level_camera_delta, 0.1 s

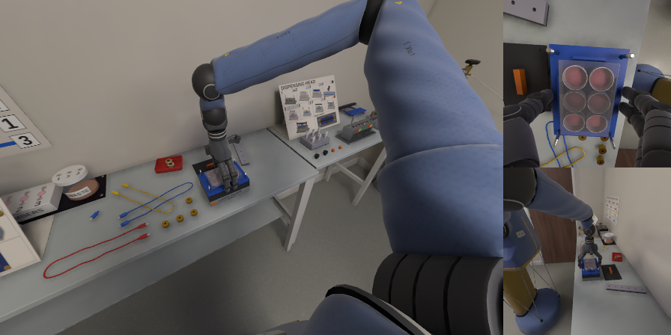R -113 508 528, 1 100 0, 49 -1 -87, 118, tips 0 -71 177, 15 69 178, -15 69 178. Base. Camera 591, 0 66 75, 100 0 0

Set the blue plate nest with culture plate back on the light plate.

R500504500500500500485t500529501i500479501m500475501 B500500500
